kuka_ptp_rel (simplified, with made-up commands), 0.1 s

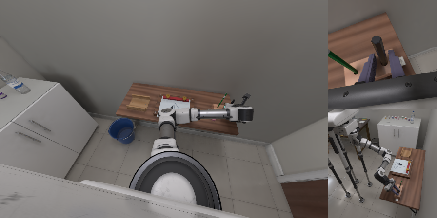R joints -16 61 85 107 -14 -89 -73, 770 -327 67, 76 -12 -64, -16 -99 0, 26. Torso joints 625. Base. Camera 244 14 626, 60 11 -79, 18 -98 0

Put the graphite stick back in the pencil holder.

PTP_REL {A1 -0.45, A2 -0.56, A3 0.48, A4 2.09, A5 0.57, A6 -1.60, A7 -0.43}
GRIP(29.1)
